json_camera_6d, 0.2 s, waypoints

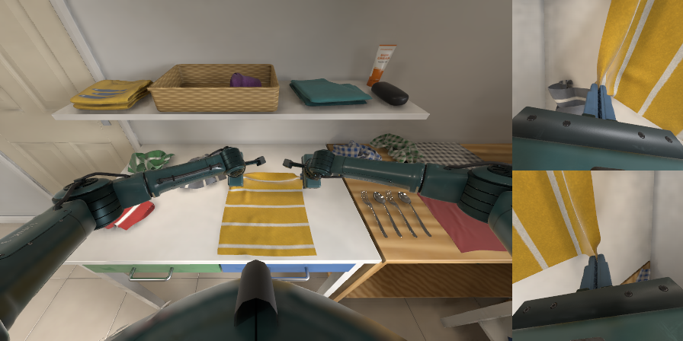R 182 23 699, 0 20 98, -1 -98 20, 2. L -67 17 697, 0 20 98, 2 98 -20, 3. Base. Head 0 43. Camera 1404, 0 -73 -68
{"right": {"position": [0.182, 0.023, 0.699], "rotation": [-1.000, 0.006, 0.002, -0.005, -0.980, 0.200], "gripper": 0.002}, "left": {"position": [-0.067, 0.017, 0.697], "rotation": [1.000, -0.019, 0.007, 0.020, 0.979, -0.201], "gripper": 0.003}, "base": [0.000, 0.000, 0.000], "head": [0.000, 0.750]}

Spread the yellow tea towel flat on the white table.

{"right": {"position": [0.182, 0.060, 0.681], "rotation": [-1.000, 0.001, 0.007, 0.001, -0.975, 0.221], "gripper": 0.001}, "left": {"position": [-0.067, 0.055, 0.680], "rotation": [1.000, -0.014, 0.014, 0.016, 0.980, -0.200], "gripper": 0.000}, "base": [0.000, 0.000, 0.000], "head": [0.002, 0.748]}
